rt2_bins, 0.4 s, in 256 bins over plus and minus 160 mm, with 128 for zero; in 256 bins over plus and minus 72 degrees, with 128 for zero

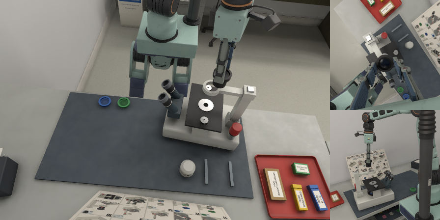R 425 202 352, 5 12 -99, 94 -35 0, 50. Base. Camera 862 56 767, -56 -1 -83, -9 99 5

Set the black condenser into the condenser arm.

0 117 120 113 127 128 127 172 128 128 128
